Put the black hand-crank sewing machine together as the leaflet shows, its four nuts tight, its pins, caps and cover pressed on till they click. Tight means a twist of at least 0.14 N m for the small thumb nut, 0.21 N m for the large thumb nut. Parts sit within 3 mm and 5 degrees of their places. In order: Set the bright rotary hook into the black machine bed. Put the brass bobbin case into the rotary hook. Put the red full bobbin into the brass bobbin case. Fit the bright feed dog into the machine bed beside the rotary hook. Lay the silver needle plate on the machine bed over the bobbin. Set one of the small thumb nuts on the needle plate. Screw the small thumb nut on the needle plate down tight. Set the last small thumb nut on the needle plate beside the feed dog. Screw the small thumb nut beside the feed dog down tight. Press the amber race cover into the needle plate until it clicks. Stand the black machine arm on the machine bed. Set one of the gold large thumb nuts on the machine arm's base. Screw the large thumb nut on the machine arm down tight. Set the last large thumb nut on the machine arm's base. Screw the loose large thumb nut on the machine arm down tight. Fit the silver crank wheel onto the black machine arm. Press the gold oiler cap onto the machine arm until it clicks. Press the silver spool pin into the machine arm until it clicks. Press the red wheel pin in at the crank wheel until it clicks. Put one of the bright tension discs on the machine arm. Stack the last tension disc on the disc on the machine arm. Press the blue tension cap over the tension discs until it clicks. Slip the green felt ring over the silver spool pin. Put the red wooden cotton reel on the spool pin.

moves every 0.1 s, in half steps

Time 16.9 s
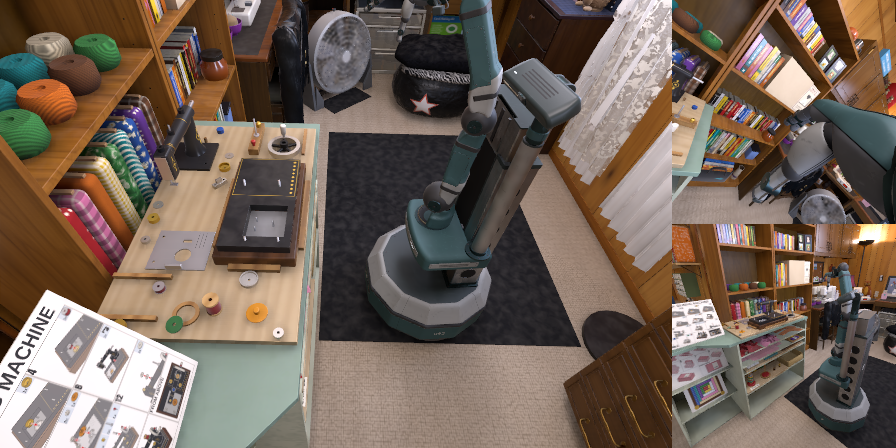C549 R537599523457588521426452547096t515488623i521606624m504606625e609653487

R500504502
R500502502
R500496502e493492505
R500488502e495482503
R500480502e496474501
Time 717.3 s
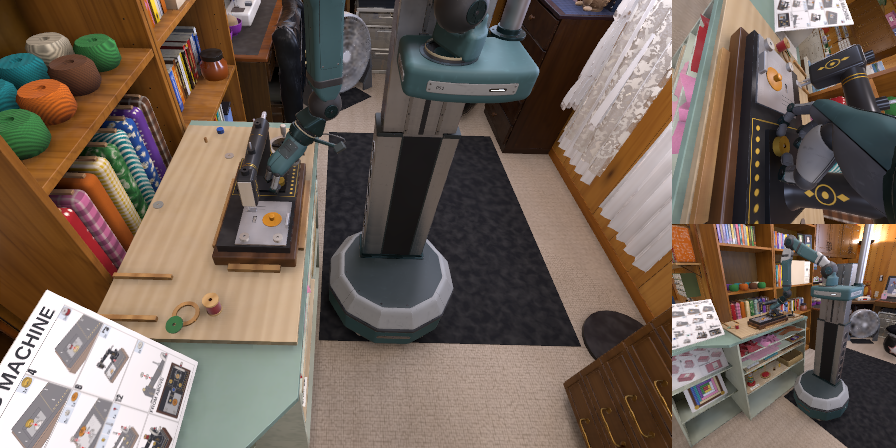C549 R467663430473594523433499426006t506532607i529562609m506545569e505525445

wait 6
Rt501499500i500500499
Rt499496500i501503499
Ri502504499
Ri502503500
Rt499499500i502501500
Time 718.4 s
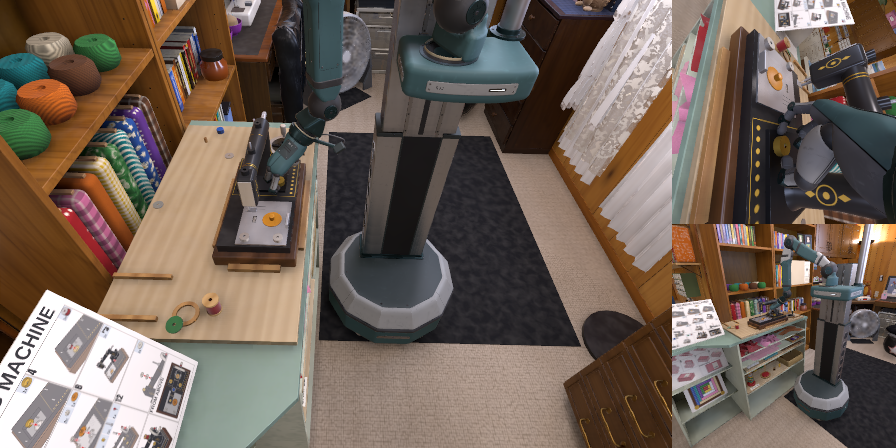C549 R466663430474594523433499426012t504528607i531566608m506545569e504526445

hold
Rt499500500
Rt501502499i499498499
Rt504507499i496493498
Rt507511497i494489496
Rt509509498i494490497
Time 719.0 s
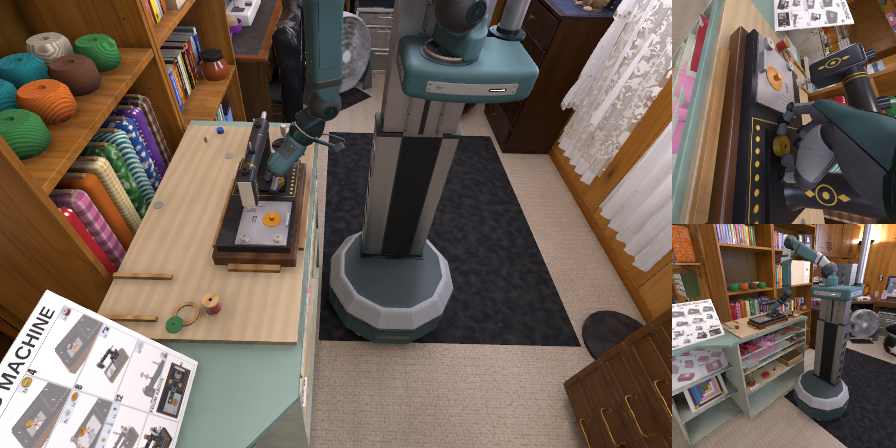C549 R466663430473594523433499426007t506532606i530562607m506545569e504526445

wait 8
Rt506509496i495491495
Rt504505498i497494497
Rt500499499i500500499
Rt499496499i503503499
Rt501495500i501505500
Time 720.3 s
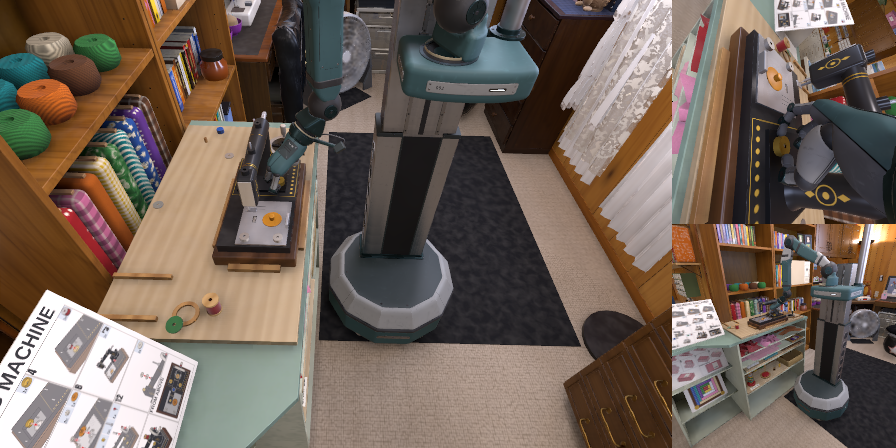C549 R466663430474594523433499426009t505530606i530564608m506545569e505525445

Rt505495500i497506500
Rt509496500i491505500
Rt511497500i489503500
Rt499500500i501500500
Rt502499500i498501500m500499503
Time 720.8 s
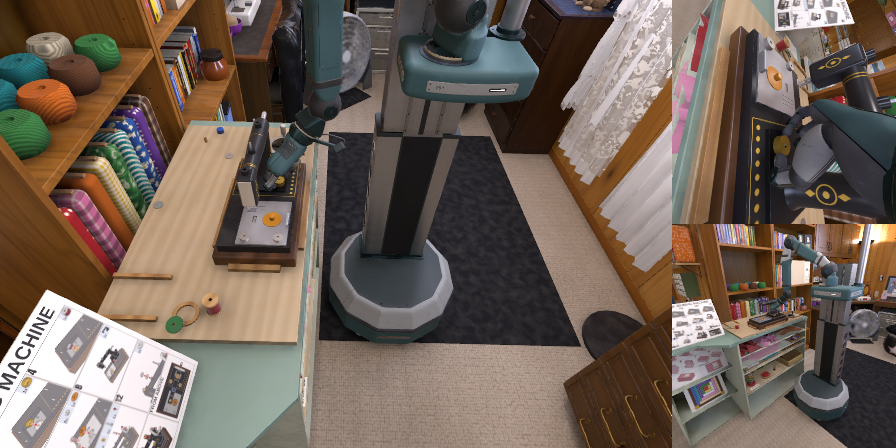C549 R466663430473594523433499426017t513525606i523569608m506545569e504526445

Rt502498500i496501500m500499504
Rt505498500m500499504
R502502500t503498500i496502500
R502502500498502500500i498501500
R502504500
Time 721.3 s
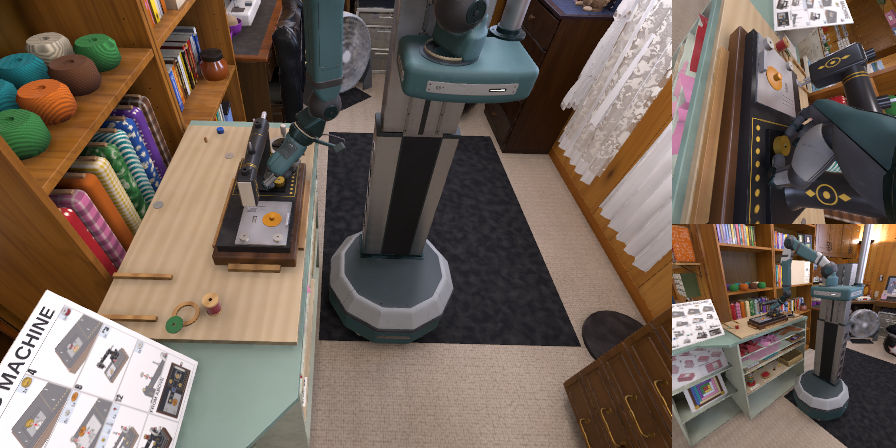C549 R466663430474594523432499427020t516523606i517571608m506544574e504526445

R502504500498502500500
R500504500498502502500
R500504500498502502500
hold
R502502500
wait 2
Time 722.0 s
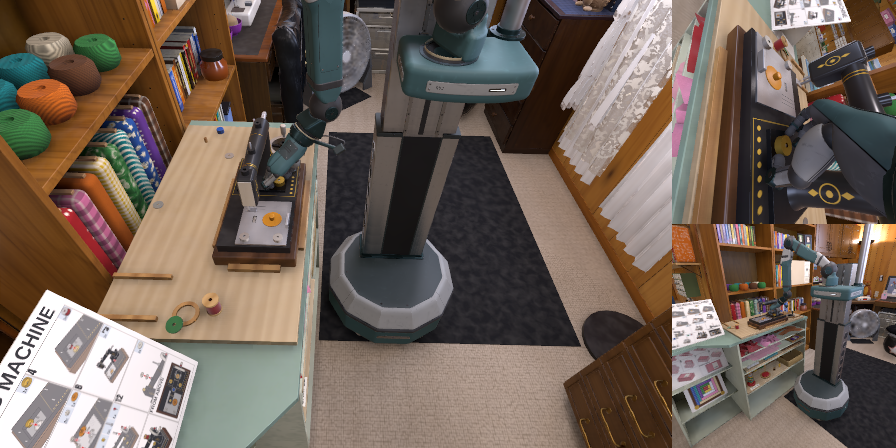C549 R466664430473594522431497428020t517523606i517571608m506544574e504527445

Rt500501500i500498500
Rt501505500i501495500
Ri501495500
Ri501495500
Ri500495500
Rt499497500i500495500
Rt500502499i501495498
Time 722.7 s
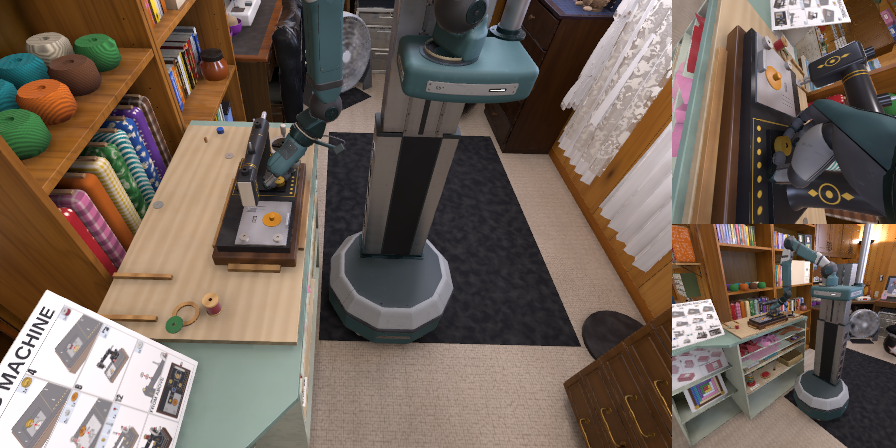C549 R466663430473594522431497428013t517526606i517564609m506544574e504527445

Rt501511495i503488493m500500497
Rt502520491i504482488
Rt502520491i504481488m500500497
Rt502522490i504478487m500500497
Rm500500497
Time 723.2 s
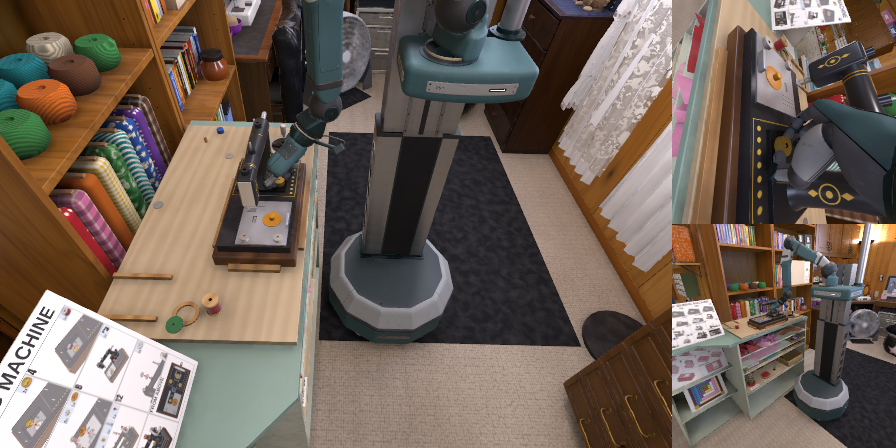C549 R466663430473594522431497428011t517528606i517564608m507544570e504527445

Rm500500497
Ri505477486m500500497
hold
Rm500500497
hold
Rm500500497
R502502502498504498500
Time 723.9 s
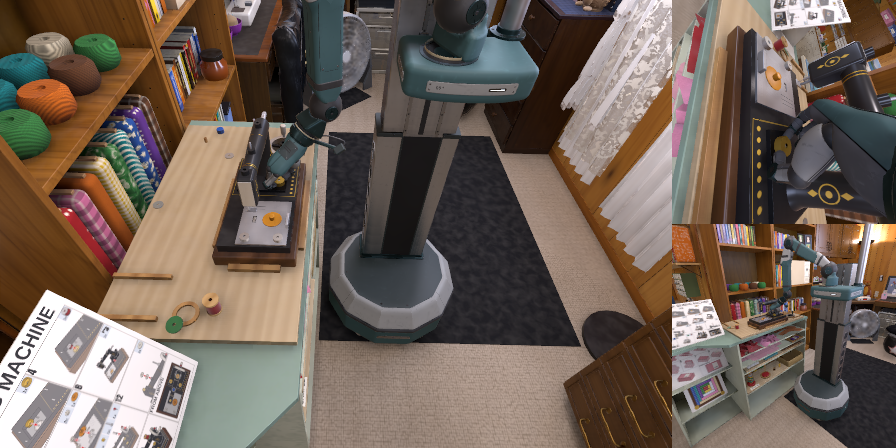C549 R466663430473594522431497427011t517528607i517564609m507544564e504526445

R500502502494510494500
R500502502492514492500
R500502502490516492500
R500504502490518492500
R500504502490518490500
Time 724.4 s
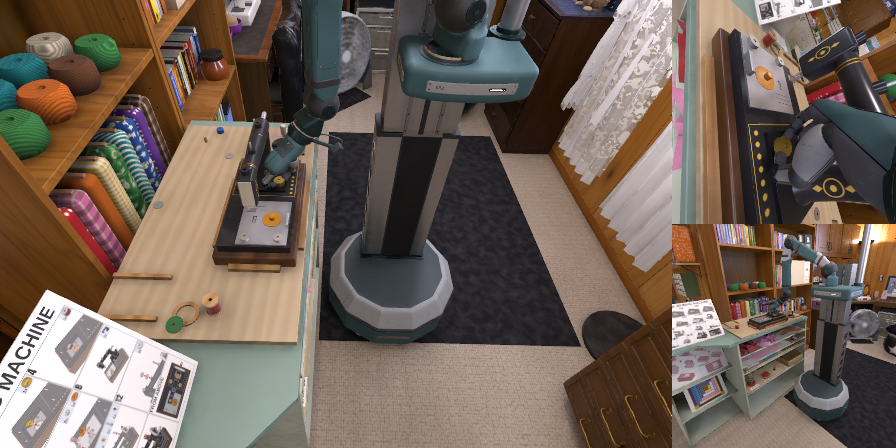C549 R467663430482597516422496437011t515528607i518564609m507544563e504526445

R500504502490518490500
R500504502488518493500
R500504504488518493500
R500504504488518493500t506522487m500501499
R500504504490518492500
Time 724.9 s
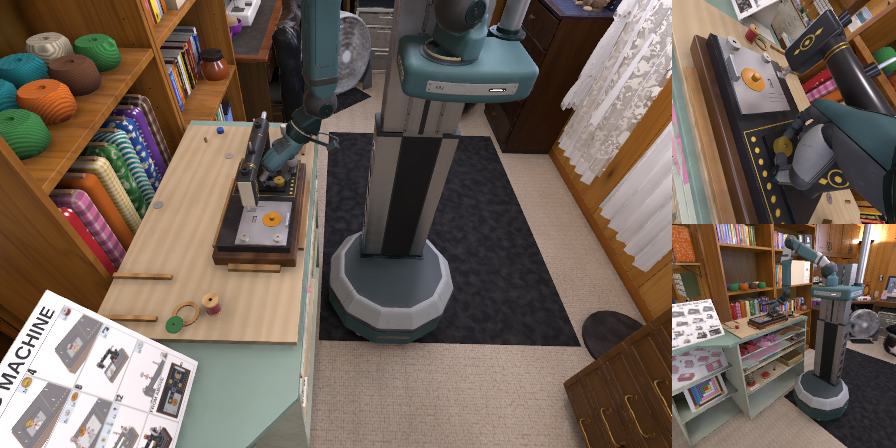C549 R467663430490599509414496449011t514528608i518564609m507544563e504525446

R502504504490516494500
R502504502494512496500
R502504502
hold
hold
R502502498500500500500
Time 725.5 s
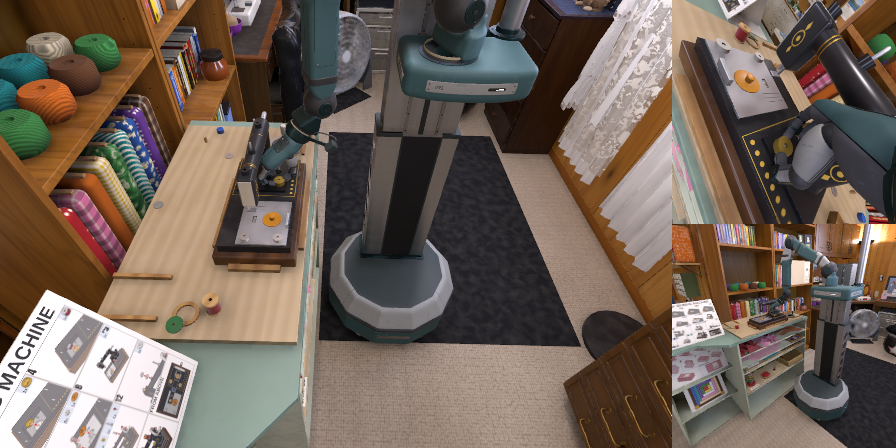C549 R467664430493600504410496456011t515528607i518564608m507545562e504525447

hold
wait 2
Rt506518490i504482490
Rt502507497i501492497
Rt500499500i500501500
R502502500t500497500i500503500
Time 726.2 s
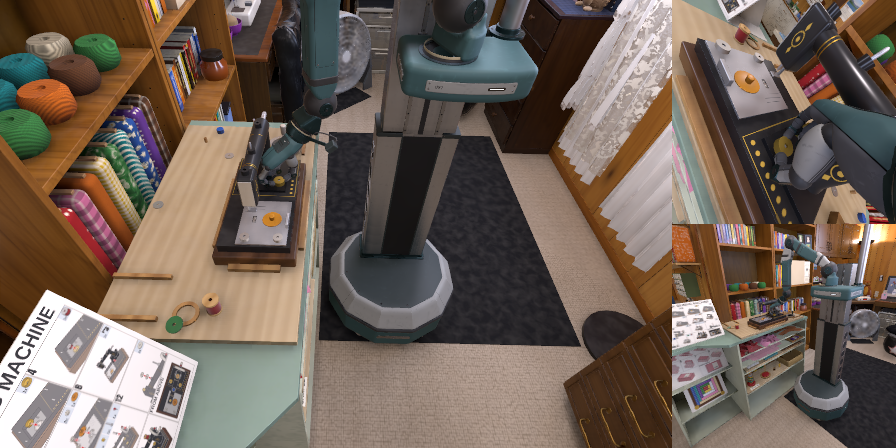C549 R467664429493600504411495456012t514528608i517564609m507545562e504526446

Rt500495500i500505500
Rt501492499i499509499m500499505
Rt502492499i499506499m500499506
R498500504t502498499m500501507
Rt502501500m500500506
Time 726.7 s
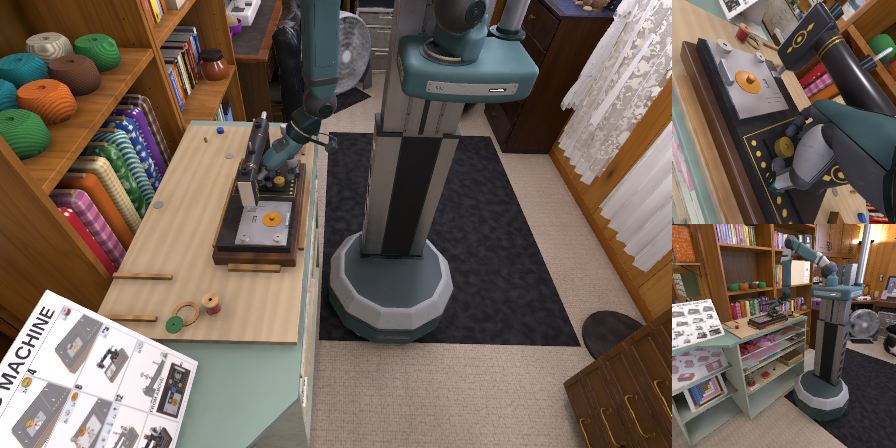C549 R467664429493600505411496456024t515519607i517573608m507544567e504525447

Rt501503500i500499500m500500506
hold
R502502500
hold
hold
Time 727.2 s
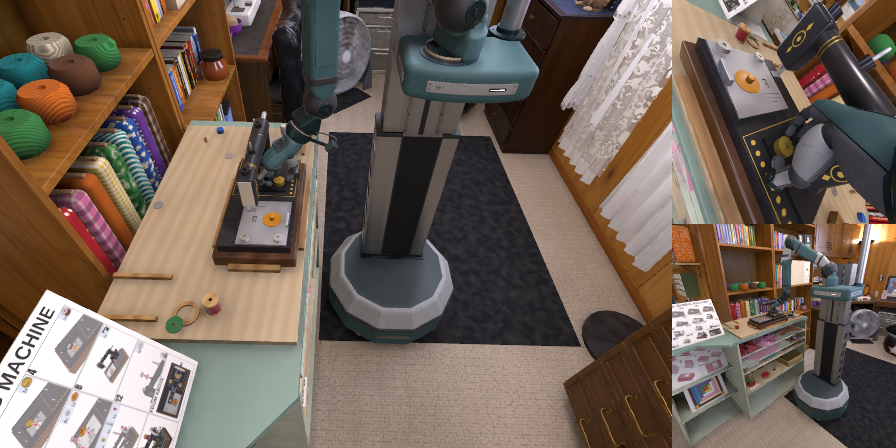C549 R467664429493600505410496456021t516522607i517572608m507544574e504525447

hold
hold
hold
R502500500
R506492502
R514484503
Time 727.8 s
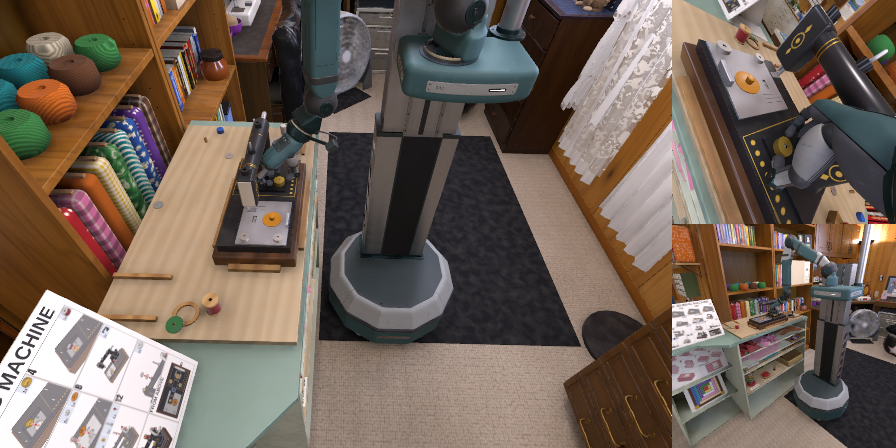C549 R467662430493600505410496456021t516522607i517572608m507544574e504525447

R532478501500498500500
R550478500500494498500
R560464498500494500500
R558448498500494500500
R530426499
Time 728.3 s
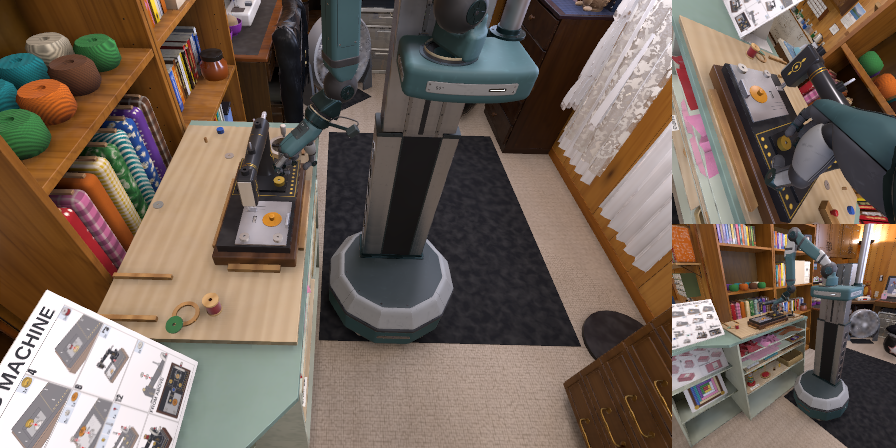C549 R480652429493600504413496452021t516522607i517572608m507544574e512515447

R496414500
R472408501500504498500
R460412502500506498500
R456422502
R460432502500504500500
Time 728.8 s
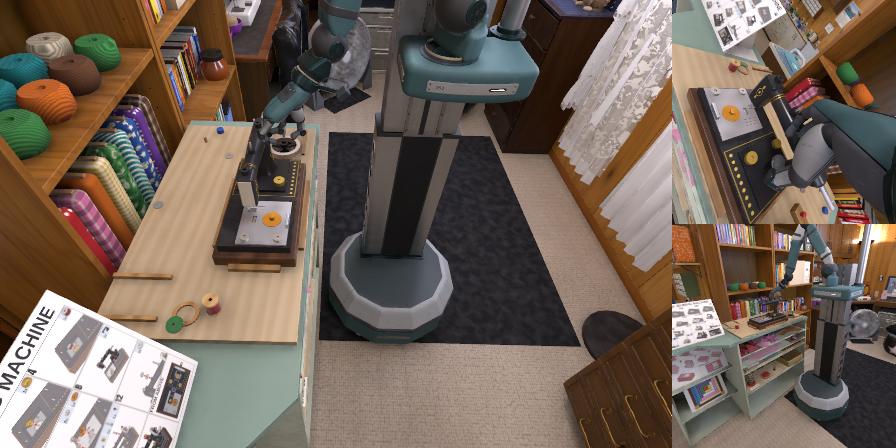C549 R472629430494600505411496454021t516522607i517572608m507544574e530499456

R466444501500504500500
R474458503
R484478503
hold
hold
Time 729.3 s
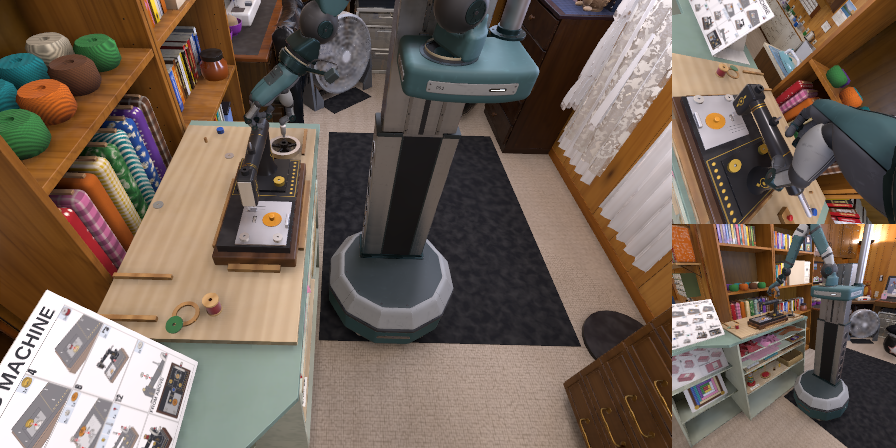C549 R467622430494600505410497456021t516522607i517572608m507544574e536495459

R500502500
hold
B496500500
B488500500
B477500500
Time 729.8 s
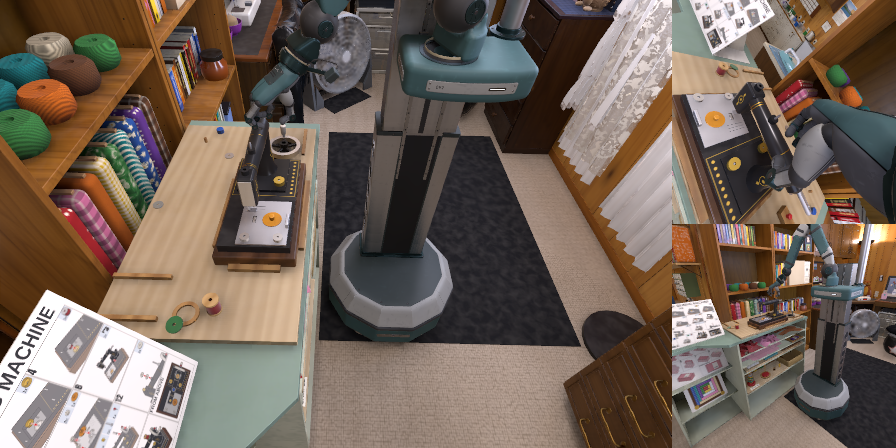C549 R467622432494600505410497456021t516522607i517572608m507544574e536495461

B468500499
B459500499
B451500499
B444500499
B438500499
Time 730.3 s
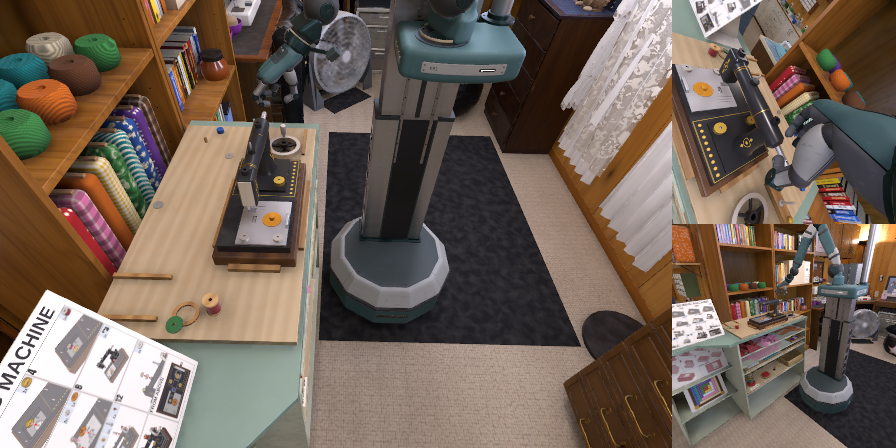C549 R468622457494600505410497456021t516522607i517572608m507544574e537495483

B433500500
B430500500
B429500500
B428500501
B429500501
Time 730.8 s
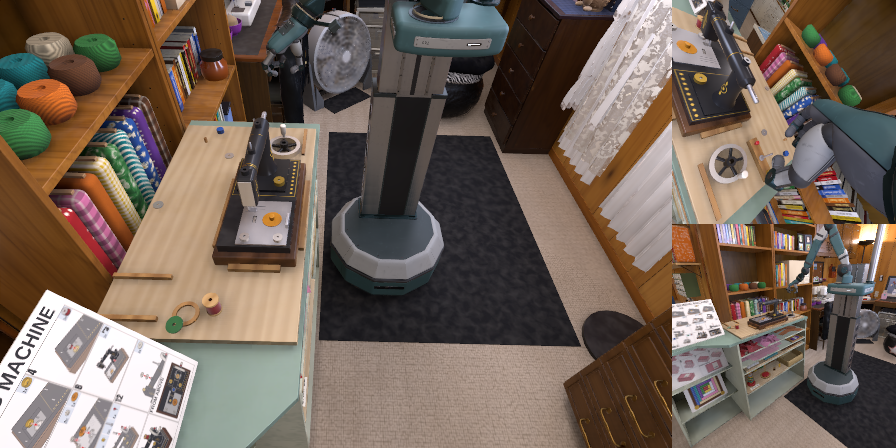C549 R469622494494600505410497456021t516522607i517572608m507544574e538495520

B431500501
B435500500
B440500500
B447500500
B455500500
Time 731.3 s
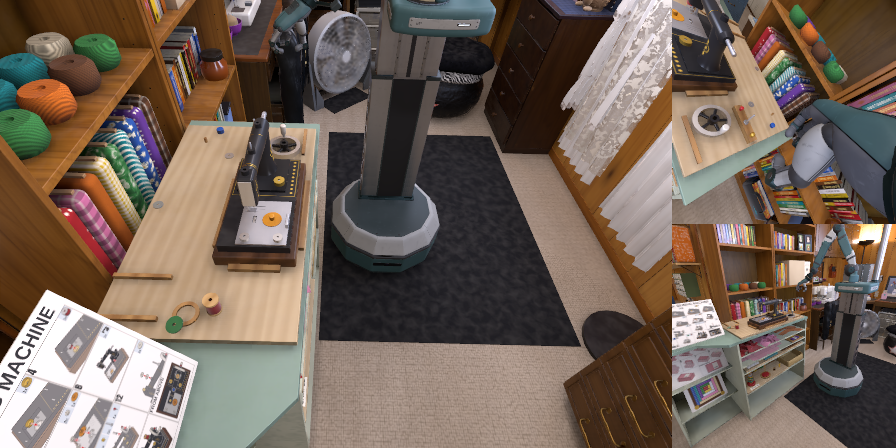C549 R471621526494600505410496456021t516522607i517572608m507544574e540495552

B463500500
B471500500
B481500500
B491500500
hold
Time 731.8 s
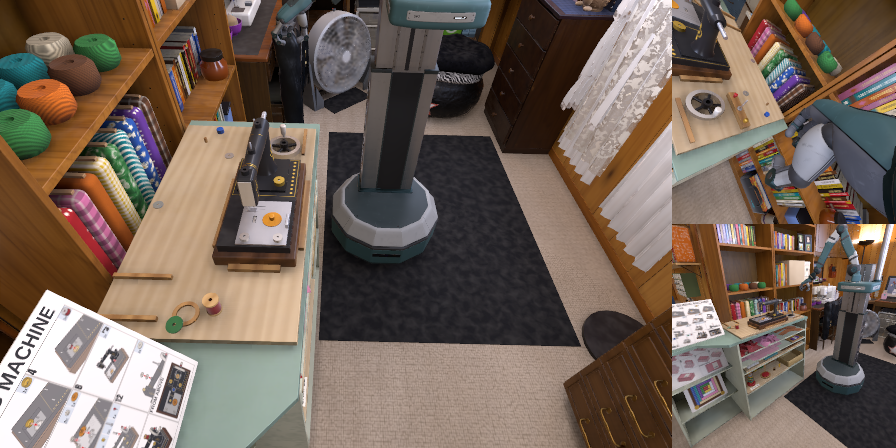C549 R471621537494600505410496456021t516522607i517572608m507544574e540495566

hold
hold
hold
hold
hold
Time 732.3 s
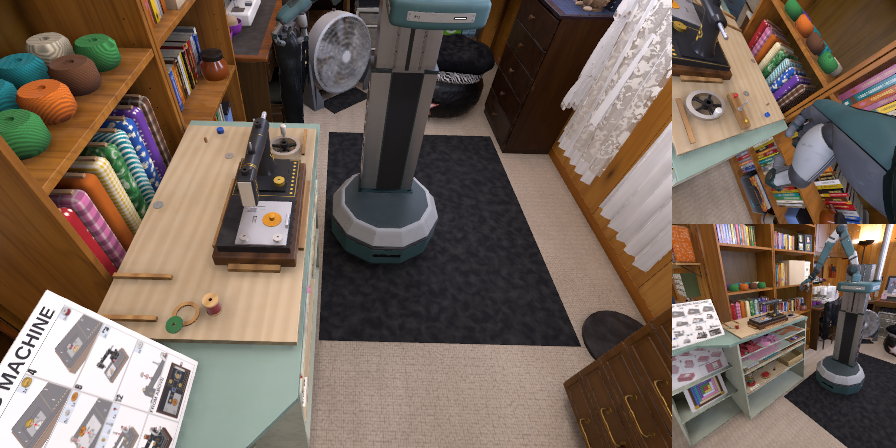C549 R471622536494600505410496456021t516522607i517572608m507544574e540495566

hold
hold
hold
hold
Ri500502501m500500501
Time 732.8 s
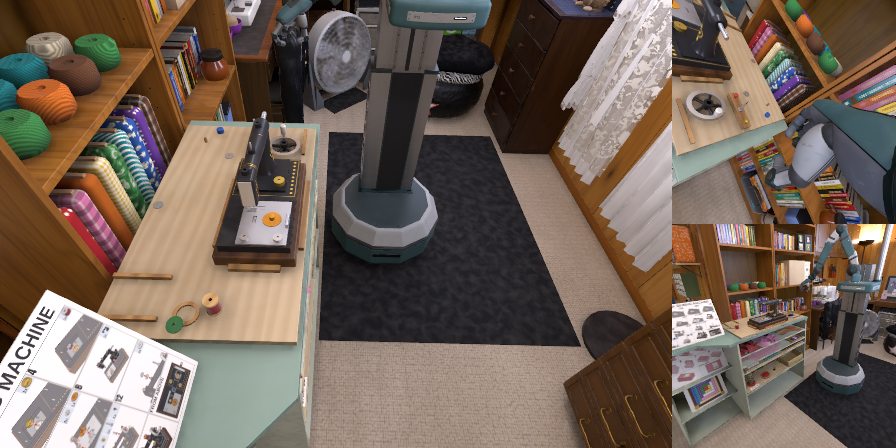C549 R471622536494600505410497456021t516522607i517572608m507544574e540495566

Rt501493507i499512505m499502509
Rt501476514i500533507m498520531
Rt500458510i503548501m497557540
Rt497450494i505545494m498580525
Rt496463488m500565507
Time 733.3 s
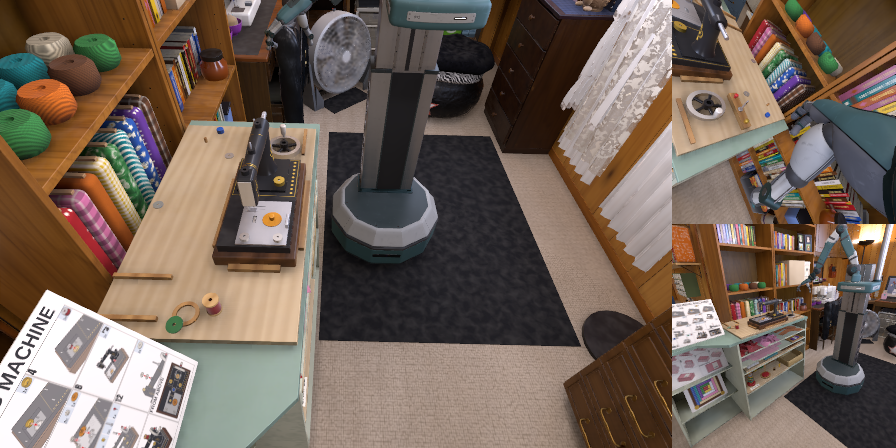C549 R471622536494600505410497456096t516477617i519623610m503606616e540495566

Rt498480488
Rt500492493i501504498m501514494
Rt501497496
R500504496500498500500t501505505i501491508m500492508
R499512486502492502500t500512509i500488510
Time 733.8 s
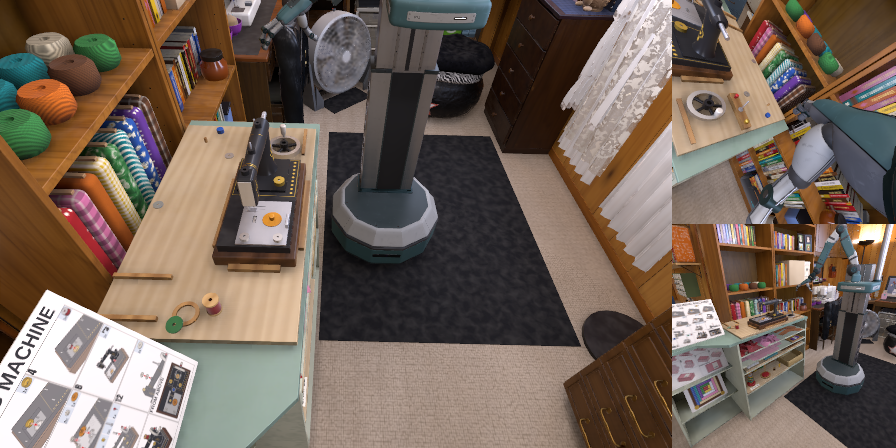C549 R471622535493600505411497455096t515466609i521626611m504625613e540495565

R499520476506486504500t500512509i500487510m500488509
R499526464508480506500t500511506i500487508m500492505
R498532456508476508500i500494504m500495503
R498538448510472510500t500504502i500495503m500495503
R498542442510470512500t500503502
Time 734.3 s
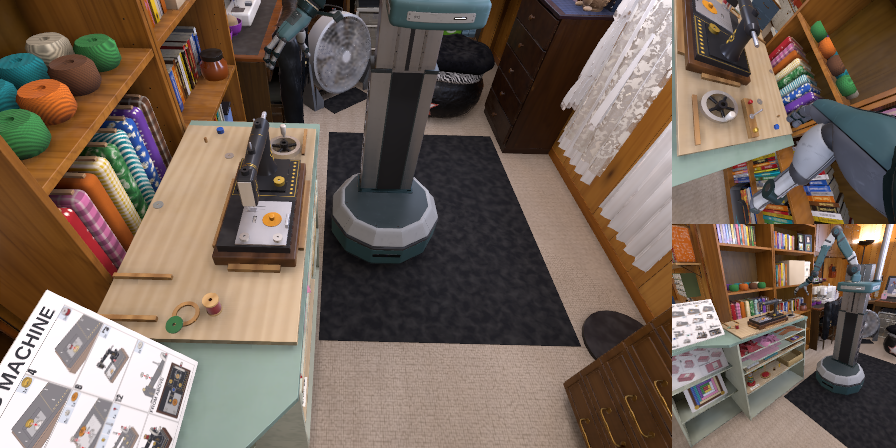C549 R470628527487599511421496439096t515479618i521613620m504614621e534500559

R498544440511468514500t500503503
R498544440511468514500t500502501i500494502m500497501
R498544438511468514500t500494497i500499501m500499501
R500544438511468514500t500501500
R500546438511468516500
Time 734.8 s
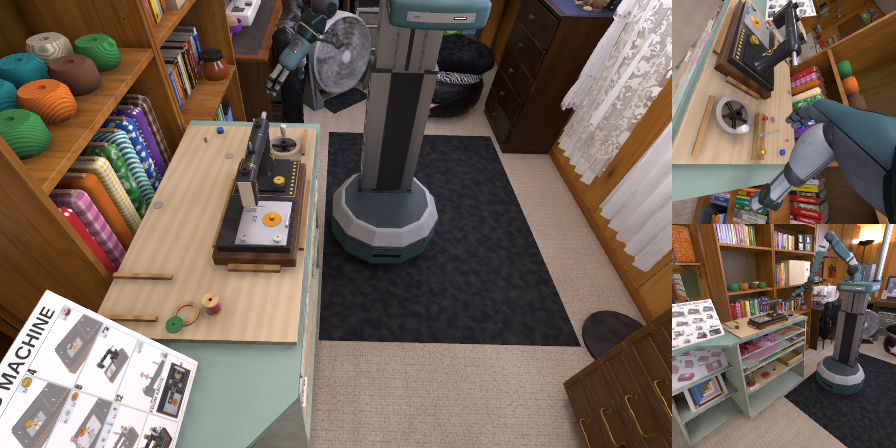C549 R468639512472595515442495419096t515479618i521610622m504611623e526509548

R500546438511470516500
R500546436511470516500
R500546438511470516500
R500548440511472516500
R500546444509474516500
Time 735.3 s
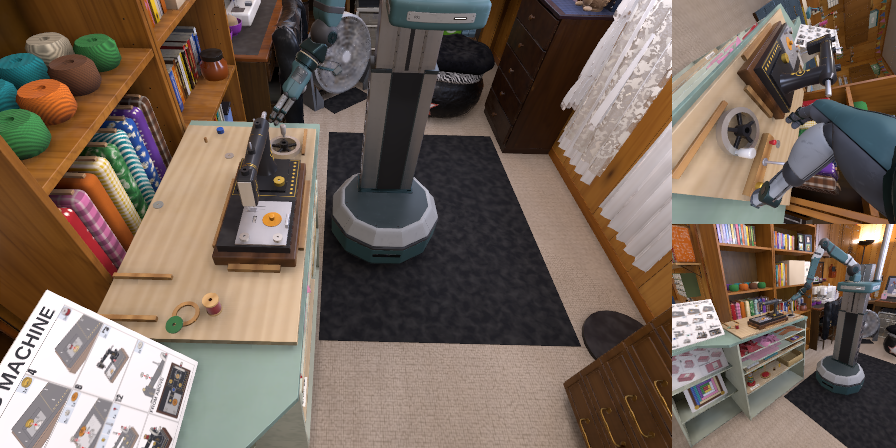C549 R466652495453587514469499405096t515483620i521610622m504611623e521522536

R500542452507478514500
R503538462504484510500
R503532476502490508500
R504526488502494504500
R502514494
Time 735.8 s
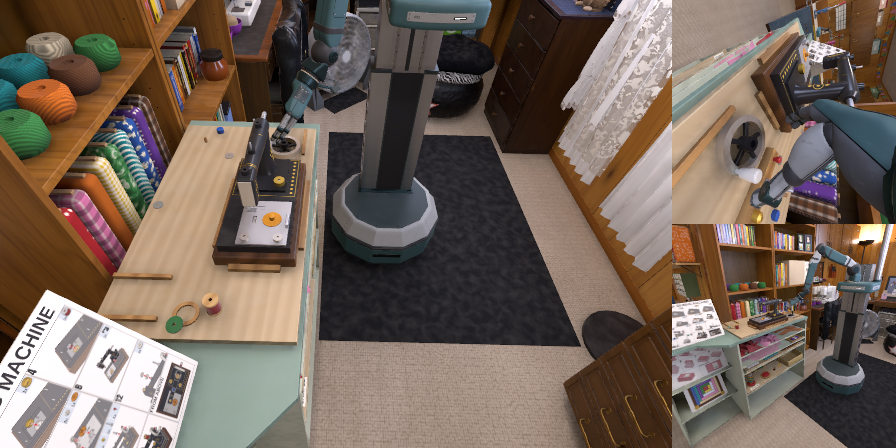C549 R466660487446583512479501402096t515483620i521610622m504611623e518531529

hold
hold
hold
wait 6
R502514500
R502526500
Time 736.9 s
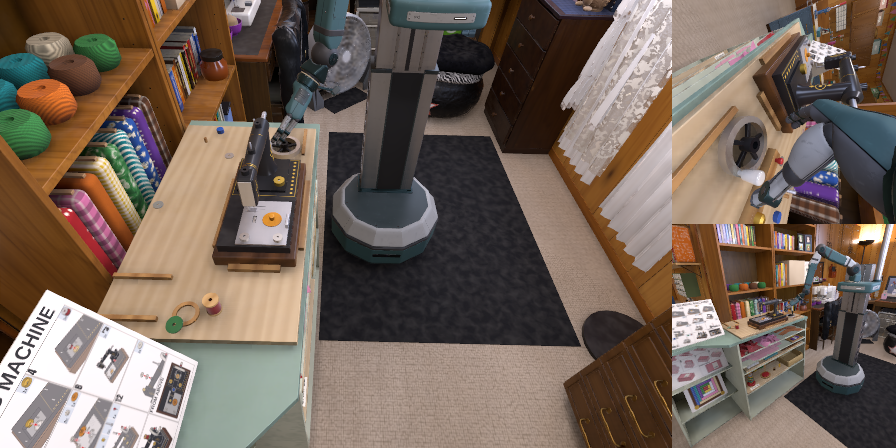C549 R466662487446583512479500402096t515483620i521610622m504611623e518533529

R502534500
R502534500
R502534500
R502534500
R504534500
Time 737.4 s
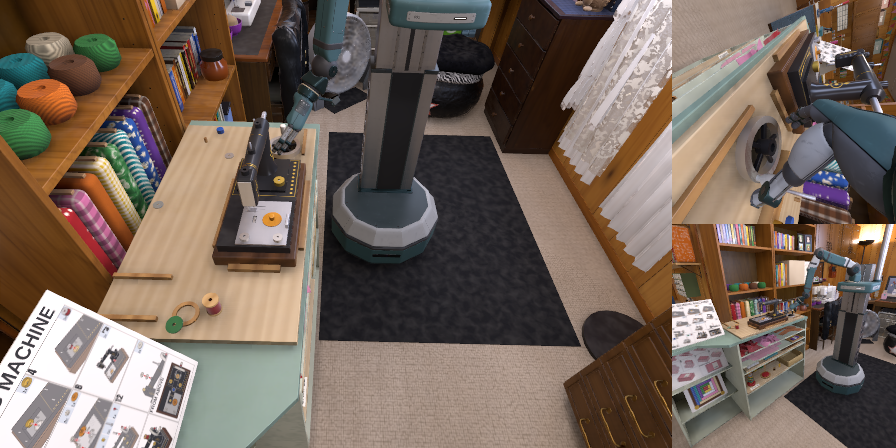C549 R466671487446583512479500402096t515483620i521610622m504611623e516540526

R504534500
R502530500
R502524500
R502514500
hold
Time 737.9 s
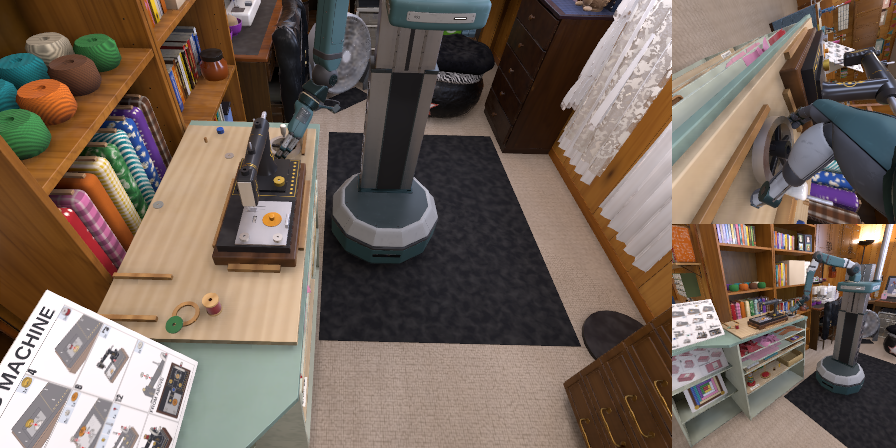C549 R466676487446583512479500402096t515483620i521610622m504611623e514546525

hold
R502500500
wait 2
Rt500503502i500494503m500495502
Rt500504503
Ri500494503m500495502
Rt500506502i500499500m500496501
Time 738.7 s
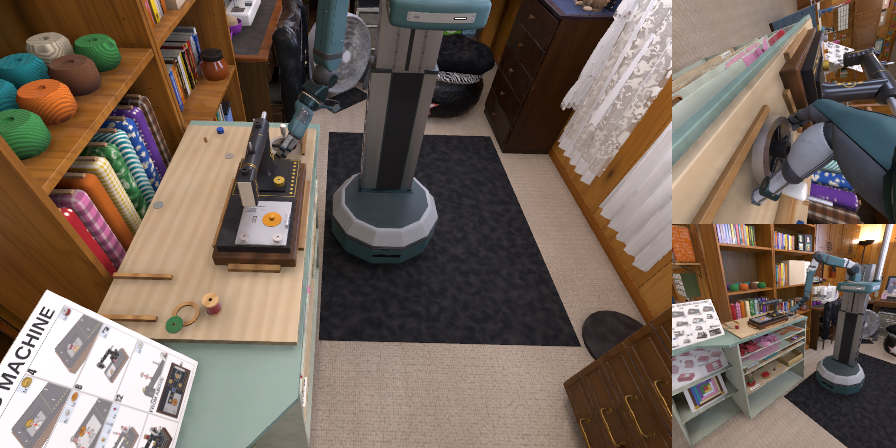C549 R466676487446583512479500402096t515486622i521607624m505606625e514546525

Rt500505502m500496501
Rm500494500
Ri500501500
Rt500506501i500502500m499500500
Rt500510502i500497501m500497500
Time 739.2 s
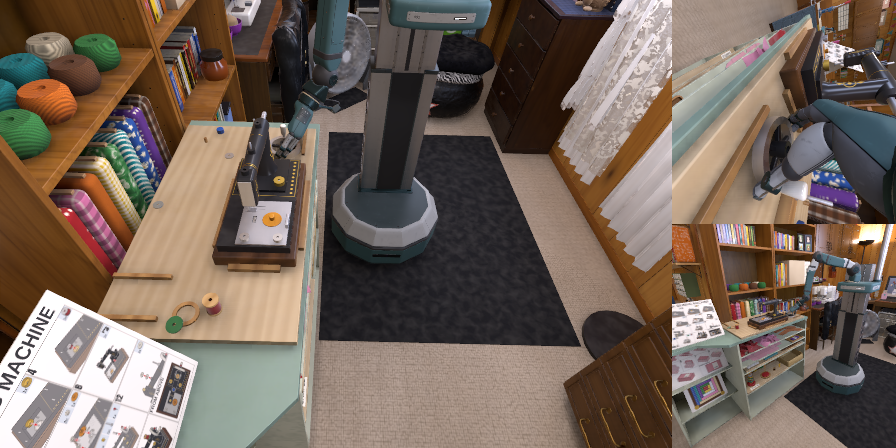C549 R466676487446583512479500402096t515491624i521608623m504602625e514546525

Rt501526504i500485504m500491501
Rt501541502i499474505m500484501
Rt502547500i499471504m500484500
Rt502548498i500473504m500484499
Rt502548498
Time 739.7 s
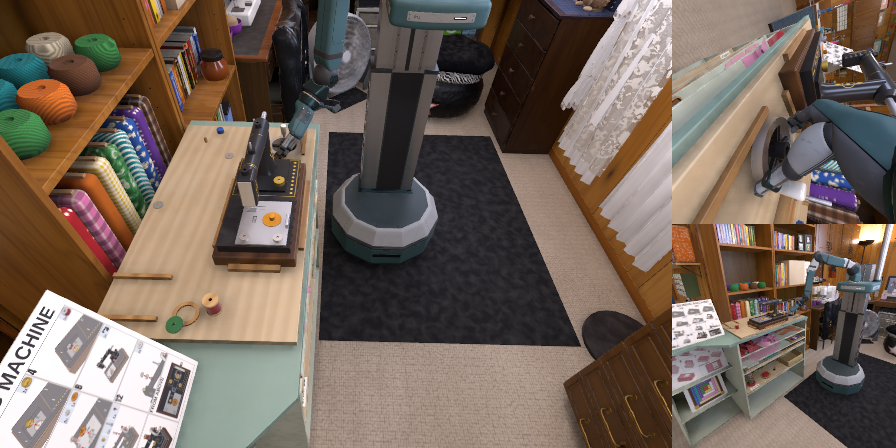C549 R466676487446583511479500402093t515493625i519602625m504600626e514546525

Rm500482500
hold
hold
R500496498500500500500
R498486498
R498476498496504498500
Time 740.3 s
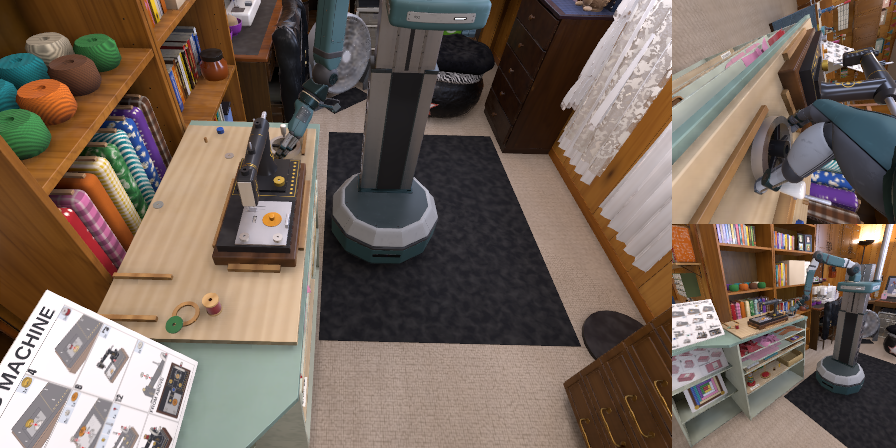C549 R466675487446584512479500402092t516495625i520603625m505602625e514544525

R500472500492508498500
R500470500488510498500t500545498
R500468500484512499500
R496468498480516497500
R496470498478518495500
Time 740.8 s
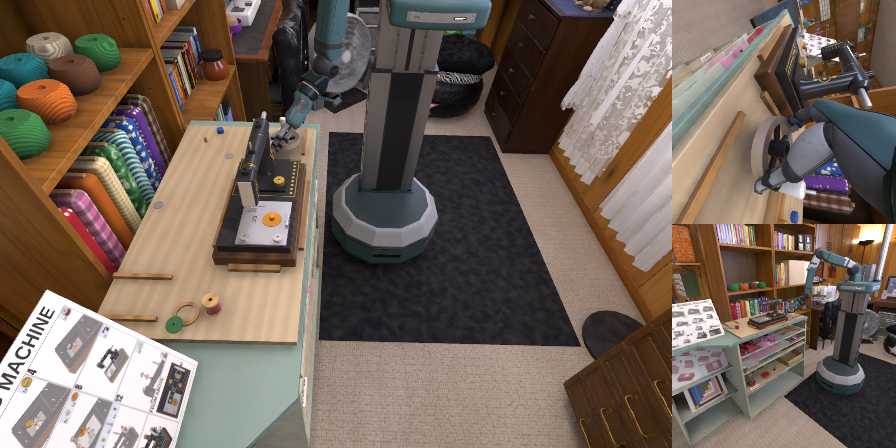C549 R466668486449586507469489405092t516495625i520602625m505602625e515539527

R496472498476518495500
R496472500476516497500
R498476500476516497500t499545498i501475504
R496476498476516495500
R496478500474516495500
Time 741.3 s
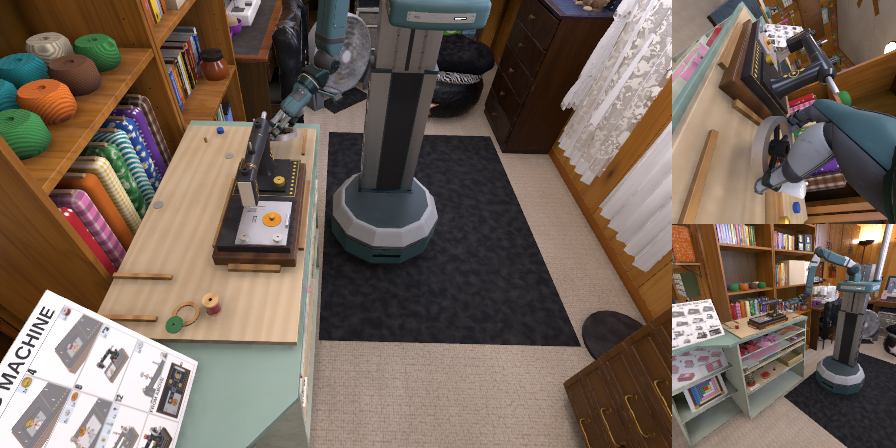C549 R464661485454588495455471416092t515495625i521603625m505602625e516537528

R496476500474516495500
R498478500474514495500
R498478500474514495500
R498480500474514495500
R496478500474512495500
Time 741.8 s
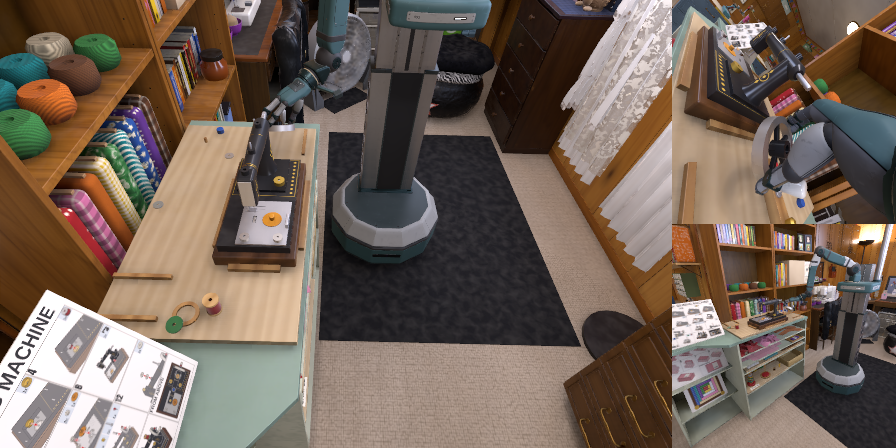C549 R463655484457588480442455432092t514495625i521603625m505602625e515536529

R496478500474512495500
R496478500474512495500
R498480500474510495500
R498480498474510495500
R498480500472510493500
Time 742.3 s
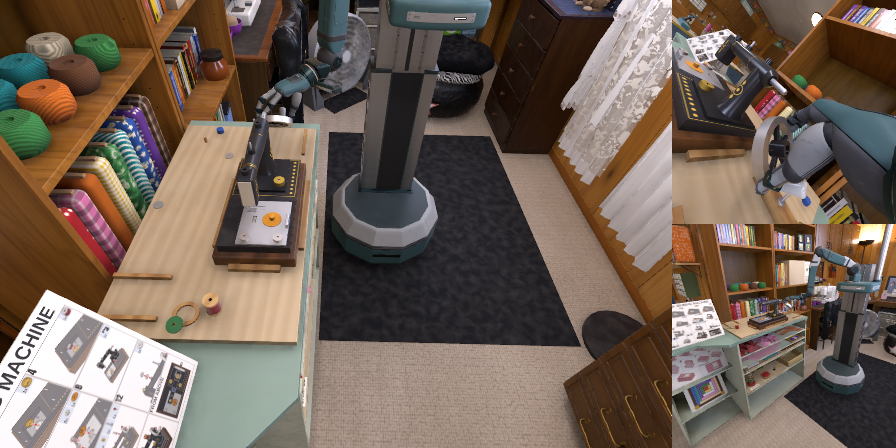C549 R462650483458583464434445450092t514495625i521603625m505602625e514536530

R498478500472510493500
R498478500472508495500t503545498i500476504m499480500
R498480500472508495500
R498480500472508493500
R498480500472508493500
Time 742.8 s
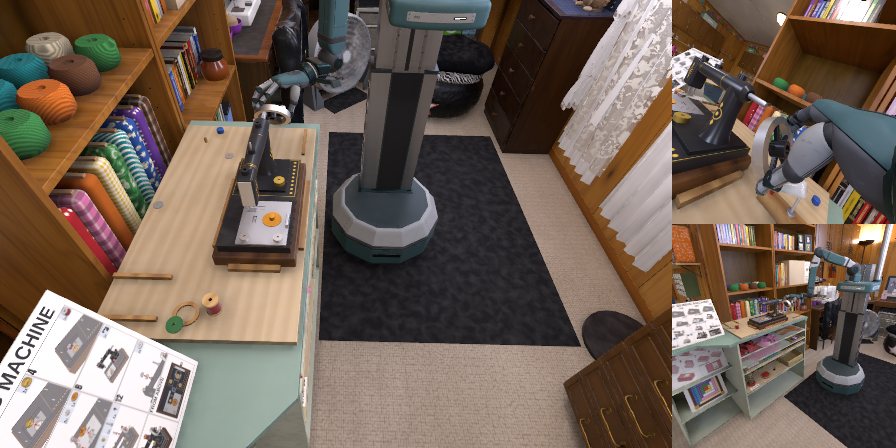C549 R461644482459574447426439471092t514495625i521603625m505602625e513537531

R498480498470506495500
R498480498470506495500
R498480498472504495500
R496480498472504493500
R498482496472504493500
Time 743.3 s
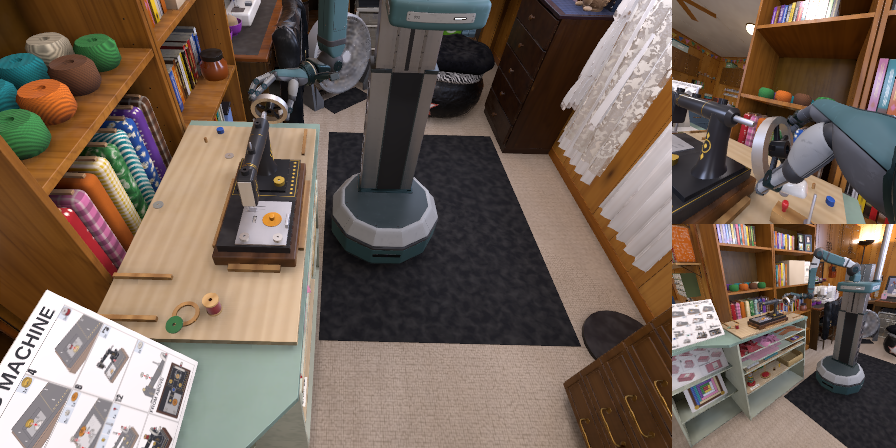C549 R460639481460562432423438489092t514495625i521603625m505602625e512540531

R498482496472502495500
R498484494474502495500t504545498
R498486492478500495500
R500490490484500497500
R502494490490498498500
